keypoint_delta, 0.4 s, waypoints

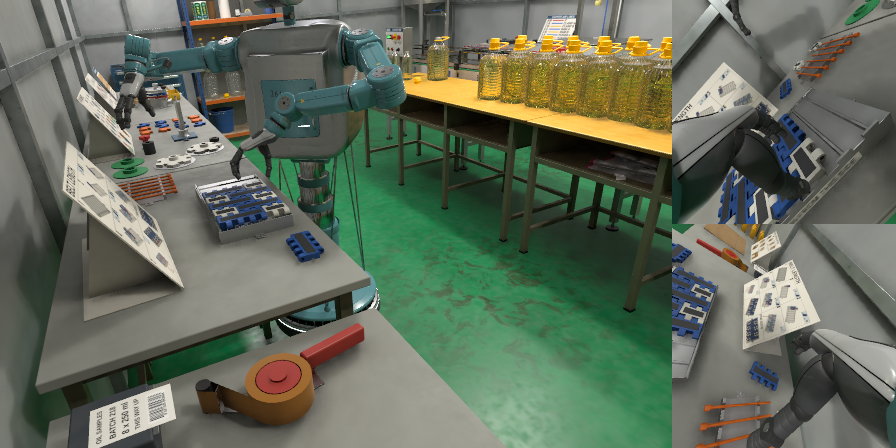R -602 264 1343, 0 100 0, -17 0 -99, 96, tips 15 -25 115, 21 119 115, 4 120 117. L -280 428 1275, -13 99 -5, 95 14 29, 72, tips 15 -3 124, 21 -90 126, 4 -91 125. Base. Camera 1365, -3 43 90, 100 8 0

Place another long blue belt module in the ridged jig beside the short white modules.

R493521487506499498494499500t500500500i500500500m500500500 L513501473519502508481496487t500513499i500490500m500486500 B500500500
